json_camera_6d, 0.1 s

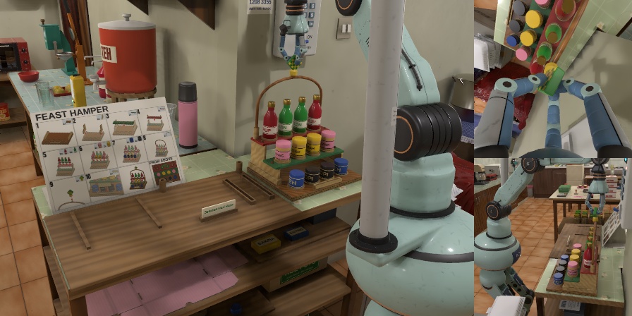R 193 -333 1392, 3 91 42, -51 -35 79, 8, tips 0 -19 146, 3 7 141, -7 6 146. Base. Camera 634, 3 -92 -40
{"arm": {"position": [0.193, -0.333, 1.392], "rotation": [-0.862, 0.236, -0.449, -0.506, -0.345, 0.790], "gripper": 0.008, "thumb": [0.000, -0.019, 0.146], "index": [0.003, 0.007, 0.141], "middle": [-0.007, 0.006, 0.146]}, "base": [0.000, 0.000, 0.000]}

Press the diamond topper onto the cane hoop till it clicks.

{"arm": {"position": [0.192, -0.337, 1.390], "rotation": [-0.861, 0.236, -0.451, -0.508, -0.348, 0.788], "gripper": 0.016, "thumb": [0.000, 0.007, 0.132], "index": [-0.014, -0.008, 0.126], "middle": [0.022, -0.013, 0.120]}, "base": [0.000, 0.000, 0.000]}
